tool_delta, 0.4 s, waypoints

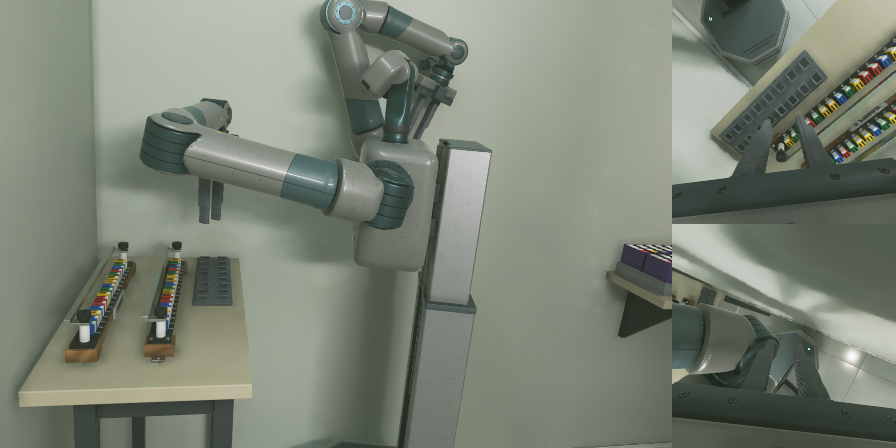R 239 129 1644, -32 94 8, 86 26 43, 30. L -290 358 1351, -1 100 0, -40 0 -92, 38. Base. Camera 545, 2 25 97, 100 -9 0

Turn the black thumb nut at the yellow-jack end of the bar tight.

R500500500 L521505494500501500501 B500500500
